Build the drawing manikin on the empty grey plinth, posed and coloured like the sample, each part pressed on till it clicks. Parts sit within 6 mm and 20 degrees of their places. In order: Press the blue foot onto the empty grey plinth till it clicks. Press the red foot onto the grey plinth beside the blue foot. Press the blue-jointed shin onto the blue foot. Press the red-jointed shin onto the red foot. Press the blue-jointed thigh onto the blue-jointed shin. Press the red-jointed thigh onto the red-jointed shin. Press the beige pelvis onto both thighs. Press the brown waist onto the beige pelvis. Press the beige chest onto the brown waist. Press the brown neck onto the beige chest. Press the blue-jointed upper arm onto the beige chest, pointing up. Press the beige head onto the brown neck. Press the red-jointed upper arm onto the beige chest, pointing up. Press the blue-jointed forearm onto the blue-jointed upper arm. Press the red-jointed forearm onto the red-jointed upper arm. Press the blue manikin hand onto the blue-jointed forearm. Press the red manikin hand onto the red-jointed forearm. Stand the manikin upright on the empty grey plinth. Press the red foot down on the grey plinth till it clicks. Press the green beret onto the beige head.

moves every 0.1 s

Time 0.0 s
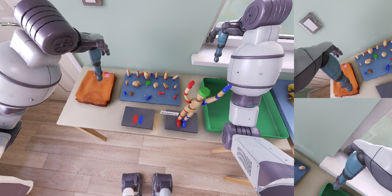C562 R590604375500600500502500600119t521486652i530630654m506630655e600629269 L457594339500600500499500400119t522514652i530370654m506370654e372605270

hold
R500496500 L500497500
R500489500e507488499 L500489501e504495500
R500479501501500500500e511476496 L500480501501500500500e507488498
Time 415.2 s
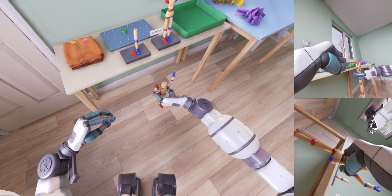C562 R524645344457500590410498457007t522544651i532568653m508575653e633623215 L465622288575537554496585447000t521448653i534436654m509434654e436623137

R500474501e503477502 L499475500e481476497
R500476500501500500500e501478501 L500477500e485477498
R500477500e501478501 L501477500e485477499
R500477500e501477502 L500477500e485477499
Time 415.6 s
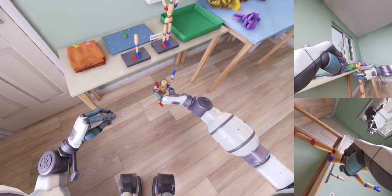C562 R524644347457499590410498457007t522544651i532568653m508575653e633624218 L465621290575537554496585448000t521448653i534436654m509434654e428623138

R500477501e501477501 L500478500e487477499
R500477501e501477501 L500477501e488478500
R500476500e501477501 L500476501e490478500
R500477500e501477501 L500477500e494479500
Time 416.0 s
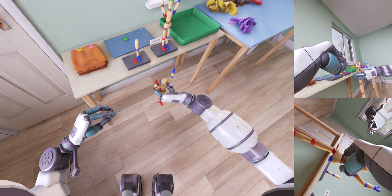C562 R524644349457499590410498457007t522544651i532568653m508575653e634624220 L465621293575537555496585448000t521448653i534436654m509434654e423623140

R500478500e500477501 L500478500e498480499
R500477501t498503500m500497500e500477501 L500478500e499481500
R500476501e500477501 L500477500e499481500
R500476500e500476501 L500477500501500500500e499481500
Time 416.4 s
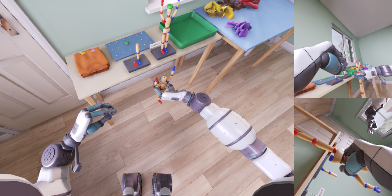C562 R524645353457499590410498457007t521544652i532568653m509574653e633626224 L465622296575537555496585448000t521448653i534436654m509434654e422626144

R500476500t499505499i500499500m500497500e500476500 L500476500e499481500
R500477501e499476500 L500478500e499481500
R500478501m500496499e498476500 L500479500e499481500
R500477500501500499500t500505499i500499500e498475499 L500478500e499481500
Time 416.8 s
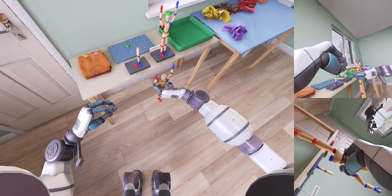C562 R524646357457499590410498457006t521544652i532567653m509574654e633626228 L465624300575536555497586449000t521448653i534436654m509434654e422627148

R500476500e498475499 L500477500e498481500
R500478500e497475499 L500478500e498481500
R500478499e497475499 L500478499e497481499
R500479499499500500500e497475499 L500479499e497482499
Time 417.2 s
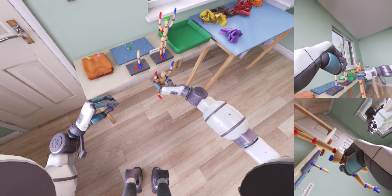C562 R524648365457498590410499457006t521544652i532567653m509574654e632629235 L465626308575536555497586449000t521448653i534436654m509434654e421633155

R499483498e496477498 L500483499e496483499
R500488498499500500500e494479497 L500486499499500500500e497485499
R500494498e495484497 L500491499e497489498
R500499498498500500500e497491498 L500497498498500500500e497493498
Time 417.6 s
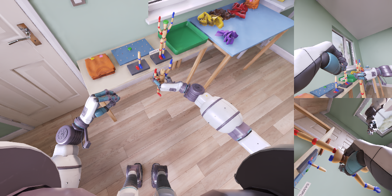C562 R525653373457499590410498457006t521544652i532567653m509574654e629630242 L465631316575536555497585448000t521448653i534436654m509434654e421637164

R499504497e500498499 L500502498
hold
R500498500
hold
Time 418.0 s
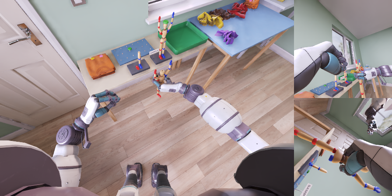C562 R524655372457500590410498457006t521544652i532567653m509574654e629630242 L465631316575537554497585447000t521448653i534436654m509434654e420636163

hold
hold
R500495501 L500500504500500501500
R500492501 L500501509500499501500
R499487501 L499502517500499502500
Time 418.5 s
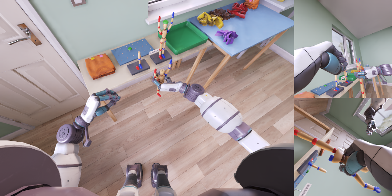C562 R524653373457500590410498457006t521544652i532567653m509574654e630629242 L465632318575538555496585447000t521448653i534436654m509434654e420636165

R499483502499501500500 L499504523500498502500
R497477505 L498505530501497503500
R495474508498502501500 L498507534501497503500e493512530
R491474512498502501500 L498508537500497503500e490511533
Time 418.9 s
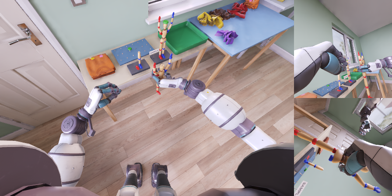C562 R523644375459501591409496459006t521544652i532567653m509574654e633626245 L464635331571540557495585447000t521448653i534436654m509434654e418641175

R488476516498502501500 L498507537500497503500e491511533
R484480521 L498508536500497503500e494510532
R482483524498502501500 L498509536500497503500e495510531
R480484527 L498507537500496504500e496509532
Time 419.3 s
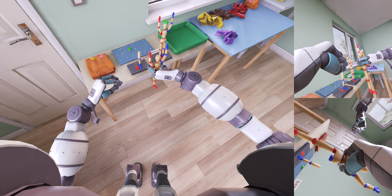C562 R517637383461502592408494461006t521544652i532567653m509574654e632623256 L464638345568542560494585447000t521448653i534436654m509434654e415646189

R479491527498502500500 L498509536500496504500e496508531
R477492528498502500500 L498508536501497503500e497507532
R477493528498502501500 L498508536500497503500e498506532
R477496528498502501500 L498508536500497503500e500505532
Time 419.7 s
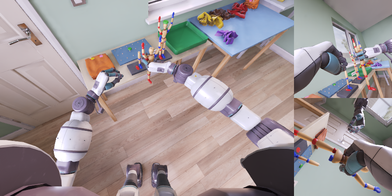C562 R507634396464504593407492464006t521544652i532567653m509574654e626622269 L463642361563545563492585447000t521448653i534436654m509434654e415649202

R477497527 L498509536500496504500e500505531
R477496528499501500500 L498508536500497504500e501504532
R477500528 L499510535500497503500e502504531
R478499529499501500500 L498508536501497503500
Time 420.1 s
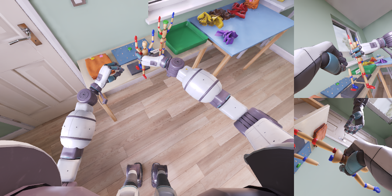C562 R498633408465505594407491465006t521544652i532566653m509574654e616622280 L462646376559547566491585447000t521448653i534436654m509434654e416651216

R478500528 L498510536500496503500
R478500528 L499509536500496504500
R479501529 L499510535500497504500
R480503529 L498510535500497504500
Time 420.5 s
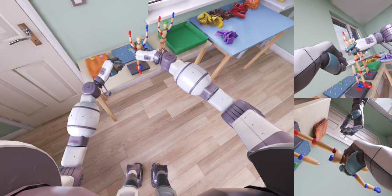C562 R490634419465505594406491466006t521544652i532566653m509574654e605622290 L461650391553550568489584447000t521448653i534436654m509434654e419652229

R482503529 L498511536500496504500e507499531
R485502526 L499510536500496504500e508498531
R488502523t501505499 L499511535500496504500e511498530
R491503518 L499511534500496504500e513498530
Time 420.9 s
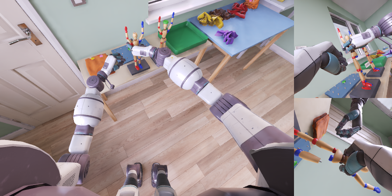C562 R484636430465505594406491466006t522544652i532566653m509574654e594622297 L461655406547552571487584447000t521448653i534436654m509434654e424652242

R493503515 L499512534500496504500e513498530
R496502512 L499512535500496504500e515497530
R497501510 L499514535500495505500e516496530
R499500507 L499514534500494506500e518495529
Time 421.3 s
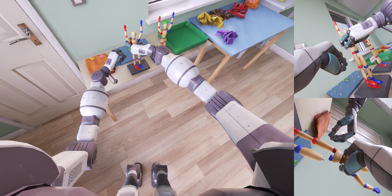C562 R482636435466505594406491466005t523545652i532566653m509574654e588621300 L460661421540554574485583447000t521448653i534436654m509434654e430650254

R499500504 L499516532500494506500e520494527
R499501502 L500516527501494506500e521495523
L500516522501494506500e520496518
R500500500 L501514513500494506500e516498510
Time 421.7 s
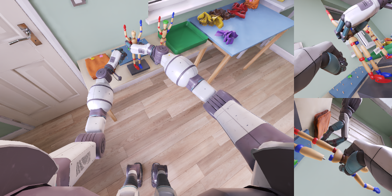C562 R482637436466505594406491466005t523545652i532566653m509574654e586621301 L459668431530556577483583446000t521448653i534436654m509434654e439648264

L501510506500495505500
Rt498505498 L500504502
hold
hold
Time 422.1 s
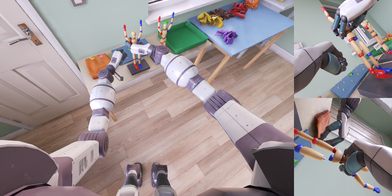C562 R482637436466505594406491466005t522545652i532566653m509574654e586621301 L459670433525557578482582446000t521448653i534436654m509434654e443648266

hold
hold
hold
R502500500
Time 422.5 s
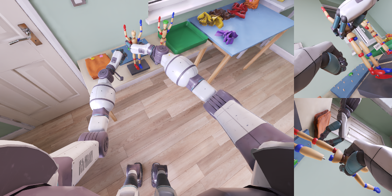C562 R482637436466505594406491466005t522545652i532566653m509574653e587621301 L459670433525557578482582446000t521448653i534436654m509434654e443648266

R504501501
R505502502500501500500
R505502502
R504501501500501500500
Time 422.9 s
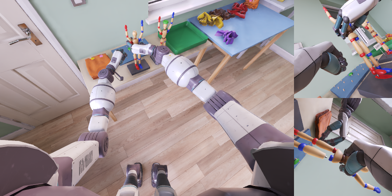C562 R484638437466505594406491467005t522545652i532566653m509574653e587621301 L459670433525557578482582446000t521448653i534436654m509434654e443648266

R504501501500501499500
R503501500
R502501500500501500500
R500501500
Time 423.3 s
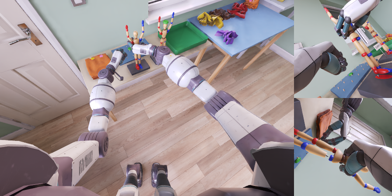C562 R485638437468505595406491468005t522545652i532566653m509574653e587621300 L459670433525557578482582446000t521448653i534436654m509434654e442648266

hold
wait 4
R500500500
R499501500
hold
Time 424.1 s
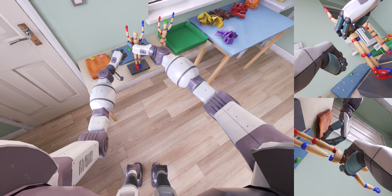C562 R485639437468505595406491468005t522545652i532566653m509574653e587622300 L459670433525557578482582446000t521448653i534436654m509434654e443648266

hold
R501500500
hold
R500501500
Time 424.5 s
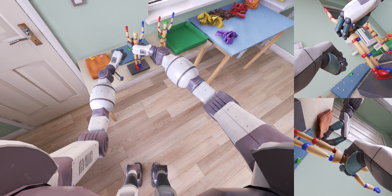C562 R485639437468505595406491468005t522545652i532566653m509574653e587622300 L459670433525557578482582446000t521448653i534436654m509434654e443648266

R500501500
hold
R500501500
hold
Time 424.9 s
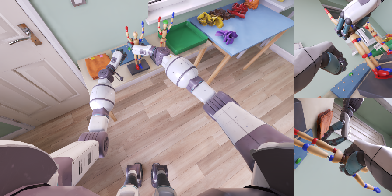C562 R485640437468505595406491468005t522545652i532566653m509574653e586622300 L459670433525557578482582446000t521448653i534436654m509434654e443648266

R500501500
R500501500
R500502500
R500502500
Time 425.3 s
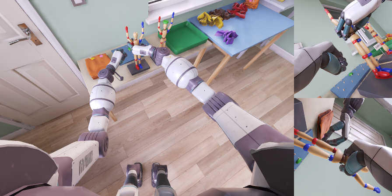C562 R485640437468505595406491468005t522545652i532566653m509574653e586623300 L459670433525557578482582446000t521448653i534436654m509434654e443648266

hold
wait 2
R500500499
R500501499
R500502500
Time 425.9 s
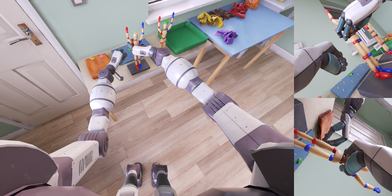C562 R485641437468505595406491468005t522545652i532566653m509574653e586623299 L459670433525557578482582446000t521448653i534436654m509434654e443648266

hold
R500501500
R500502500
hold
R500502500
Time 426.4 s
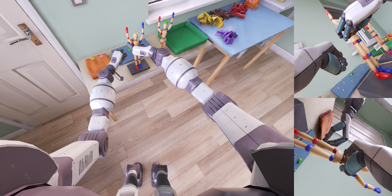C562 R485641437468505595406491468004t521545652i532566653m509574653e585623300 L459670433525557578482582446000t521448653i534436654m509434654e443648266

R500500500
hold
hold
hold
Rt501503500m500497499
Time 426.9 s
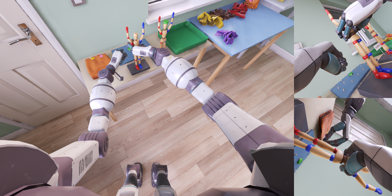C562 R485641437468505595406492468003t521546651i532566653m509573653e585623299 L459670433525557578482582446000t521448653i534436654m509434654e443648266

hold
hold
Rt500502500m500499500
Rt500501499m500501500
Rt500500499i500501500
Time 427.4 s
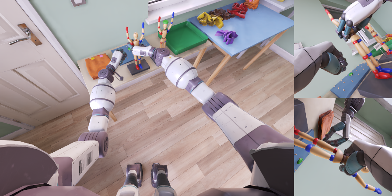C562 R485641437468505595406492468005t521545652i532566653m509573653e585623299 L459670433525557578482582446000t521448653i534436654m509434654e443648266

Rm500501500
Rt499499500i500502500m500501500
Rt499498500i500503500m500502500
Rt499494500i500507500m500506500
